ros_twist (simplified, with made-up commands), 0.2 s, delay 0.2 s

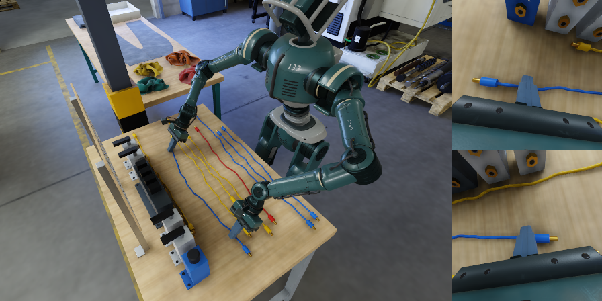R 547 -247 19, 57 1 -82, 1 -100 -1, 0. L 550 287 19, 58 0 -81, -1 -100 -1, 0. Base. Camera 796 648 870, -38 -60 -70, -83 55 -2

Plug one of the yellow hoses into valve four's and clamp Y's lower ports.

right_twist: {linear: {x: 0.000, y: 0.001, z: 0.003}, angular: {x: 0.00, y: 0.00, z: 0.00}}
right_gripper: {position: 0.000}
left_twist: {linear: {x: 0.000, y: 0.000, z: 0.000}, angular: {x: 0.00, y: 0.00, z: 0.00}}
left_gripper: {position: 0.000}
cmd_vel: {linear: {x: 0.000, y: 0.000}, angular: {z: 0.00}}
